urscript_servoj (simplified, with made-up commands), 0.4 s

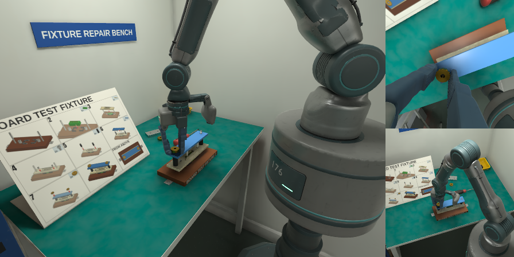R joints 26 35 123 -1 21 -114, 432 -197 108, 0 -1 -100, -100 1 0, 29. Torso joints 258. Base. Camera 589 408 483, -29 -86 -43, -95 32 0
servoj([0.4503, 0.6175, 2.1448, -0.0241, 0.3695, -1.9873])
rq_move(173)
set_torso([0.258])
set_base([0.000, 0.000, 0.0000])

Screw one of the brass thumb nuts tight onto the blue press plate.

servoj([0.4293, 0.6224, 2.1290, 0.0177, 0.3899, -1.0648])
rq_move(183)
set_base([0.000, 0.000, -0.0002])
